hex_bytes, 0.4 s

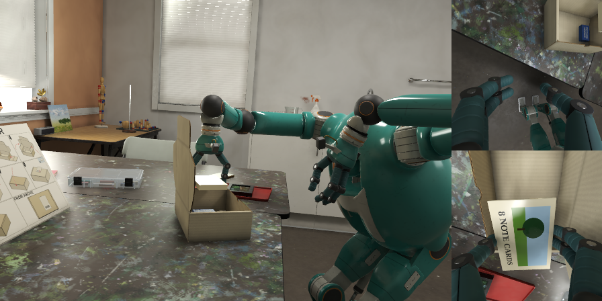R -41 276 1180, -1 100 1, -95 -1 -32, 84, tips 0 -55 145, 12 47 147, -12 46 147. L 247 230 930, -39 91 15, -21 -25 95, 43, tips 0 31 146, 12 -30 146, -12 -29 146. Base. Camera 1144, 1 15 99, 100 -6 0

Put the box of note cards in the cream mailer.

C478727FA7DC80F86F72E800800800800800800800800800800800800800800800A8A800800800800800800800800800800800800
